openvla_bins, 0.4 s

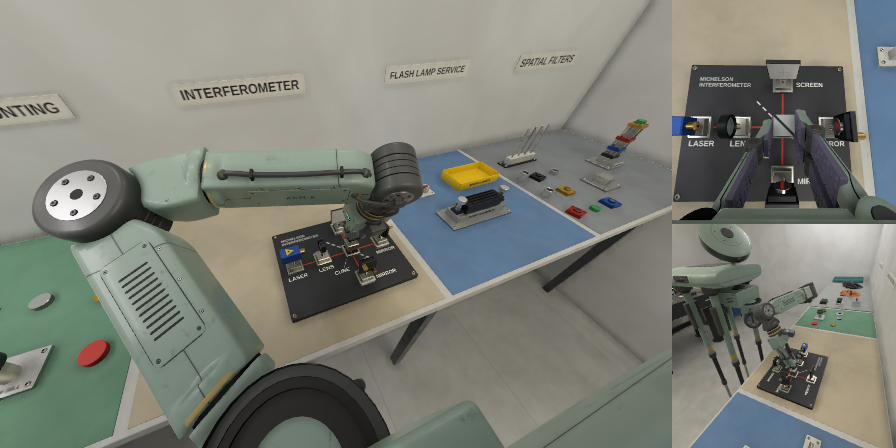R 44 14 542, -15 33 93, 93 -26 25, 25. Base. Camera 494, 0 -71 -70

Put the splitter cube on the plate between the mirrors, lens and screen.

128 130 130 128 128 128 0 128 128 128
